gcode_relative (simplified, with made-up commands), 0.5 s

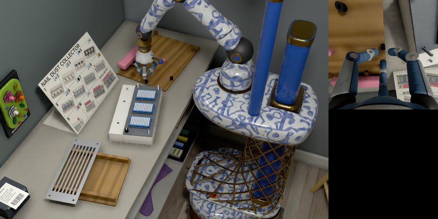R 511 -34 68, 1 0 -100, 65 76 1, 27, tips 0 -21 147, 19 11 146, -19 10 146. Base. Camera -214 1438 1462, 28 -65 -71, -92 -38 -1

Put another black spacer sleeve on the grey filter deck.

G91 G1 X-0.6 Y-1.2 Z-11.1 A-0.2 B0.1 C0.6 S27.1
